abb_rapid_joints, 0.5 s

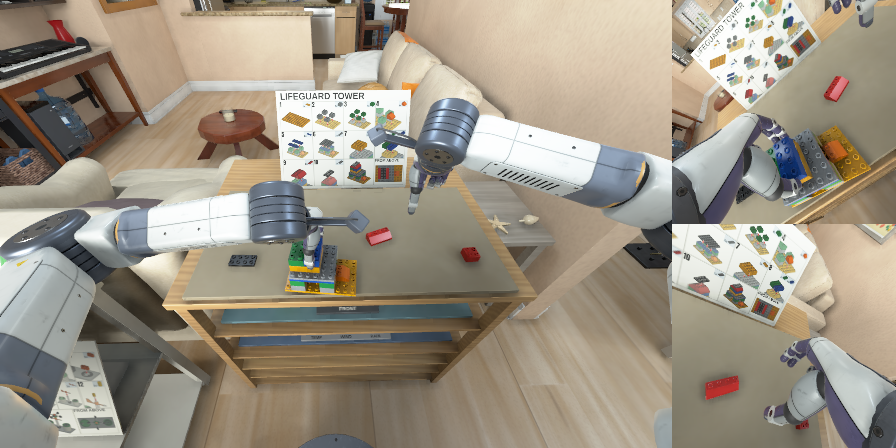R joints 93 43 -84 110 57 -94 84, 574 -177 166, 0 0 -100, 94 -34 0, 70, tips 15 4 125, 23 90 125, 6 89 125, -10 41 66, -21 39 59. L joints 75 32 -75 127 46 -99 82, 467 48 109, 0 -2 -100, -100 7 0, 57, tips 14 -10 124, 24 -83 125, 6 -83 125, -10 -42 56, -22 -41 51. Torso joints 605. Base. Head 0 45. Camera 129 0 520, 71 0 -71, 0 -100 0
T_ROB_R: MoveAbsJ [92.7,42.7,-83.9,110.0,57.4,-93.9,83.9], vmax, fine, tool0;
T_ROB_R: g_MoveTo 70.1;
T_ROB_R: Set_thumb [15.0,4.3,124.8];
T_ROB_R: Set_index [23.5,89.5,125.4];
T_ROB_R: Set_middle [6.4,89.3,125.1];
T_ROB_R: Set_ring [-10.1,40.7,65.5];
T_ROB_R: Set_little [-21.3,39.4,59.2];
T_ROB_L: MoveAbsJ [75.2,31.6,-75.4,126.6,46.3,-98.7,81.7], vmax, fine, tool0;
T_ROB_L: g_MoveTo 57.5;
T_ROB_L: Set_thumb [13.9,-10.1,124.5];
T_ROB_L: Set_index [23.8,-82.5,125.5];
T_ROB_L: Set_middle [6.4,-82.6,124.7];
T_ROB_L: Set_ring [-10.1,-42.5,56.4];
T_ROB_L: Set_little [-21.9,-41.5,51.3];
Set_torso [605.5];
Set_base [0.0,0.0,0.0];
Set_head [0.1,44.9];

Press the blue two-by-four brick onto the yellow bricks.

T_ROB_R: MoveAbsJ [92.5,42.8,-84.0,110.0,57.2,-93.8,84.0], vmax, fine, tool0;
T_ROB_R: g_MoveTo 69.8;
T_ROB_R: Set_thumb [15.3,4.9,124.8];
T_ROB_R: Set_index [23.5,89.4,125.4];
T_ROB_R: Set_middle [6.4,89.1,125.1];
T_ROB_R: Set_ring [-10.3,40.8,65.1];
T_ROB_R: Set_little [-21.6,39.3,58.6];
T_ROB_L: MoveAbsJ [76.0,31.5,-75.9,126.6,47.2,-98.9,82.0], vmax, fine, tool0;
T_ROB_L: g_MoveTo 68.7;
T_ROB_L: Set_thumb [14.3,-3.6,124.5];
T_ROB_L: Set_index [23.9,-89.8,125.5];
T_ROB_L: Set_middle [6.5,-89.4,125.0];
T_ROB_L: Set_ring [-10.2,-42.6,57.7];
T_ROB_L: Set_little [-21.6,-41.5,51.3];
Set_torso [607.7];
Set_base [0.1,-0.1,0.0];
